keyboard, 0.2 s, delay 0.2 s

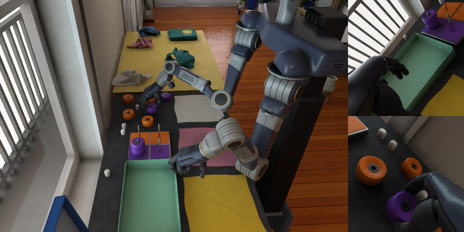R -115 816 1170, 0 100 1, -97 0 -25, 50, tips 15 14 124, 24 80 126, 6 79 125, -10 40 57, -21 40 53. L 50 695 623, 0 100 0, 96 0 -29, 75, tips 14 -2 124, 24 -91 126, 6 -92 125, -10 -40 66, -21 -39 60. Base. Camera 848, 0 60 80, 100 0 0

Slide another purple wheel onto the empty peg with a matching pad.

R> r33 s1 x15 ring 0 1 -1 little 0 1 -1 L> x1
